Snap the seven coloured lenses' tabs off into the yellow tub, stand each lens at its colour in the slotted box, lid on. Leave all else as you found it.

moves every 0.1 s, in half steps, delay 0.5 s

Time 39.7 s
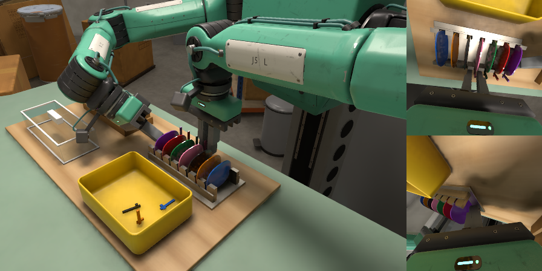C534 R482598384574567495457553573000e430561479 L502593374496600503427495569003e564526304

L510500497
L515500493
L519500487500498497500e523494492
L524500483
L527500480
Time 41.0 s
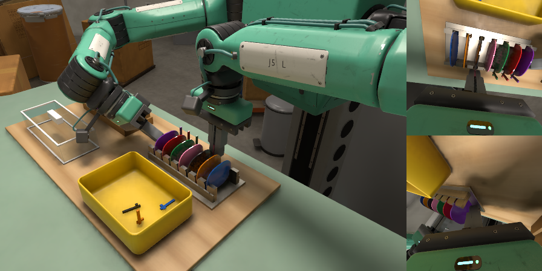C534 R482598384574567495457553573000e430561479 L506593371497600503427495568003e570525302

L457466464
L438486446
L426498435e486508502
L421500431e482506504
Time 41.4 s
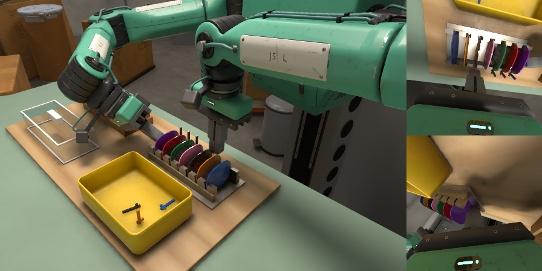C534 R482598384574567495457553573000e430561479 L506588371496600503427495568003e571523302

L421500431e475508507
L423502429e473510507
L423504432
L430512437
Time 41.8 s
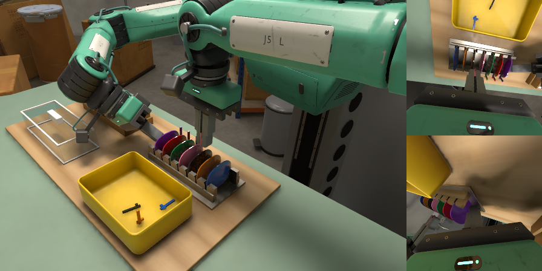C534 R482598384574567495457553573000e430561479 L496582362497600504427495568003e570523303

L448534455
L467552474
L484556488
L494546498e493518500
